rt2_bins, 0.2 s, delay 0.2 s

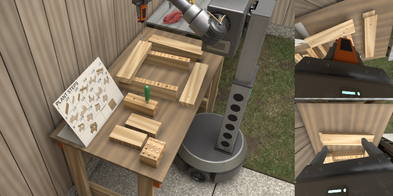R 430 -290 312, 0 0 -100, -97 -23 0, 106. L 566 -3 380, 0 1 -100, -48 -88 -1, 42. Base. Camera -182 1547 1338, 30 -65 -70, -91 -42 0

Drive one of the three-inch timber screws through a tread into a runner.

0 128 128 128 128 128 128 10 128 127 127 128 128 128 195 128 128 128
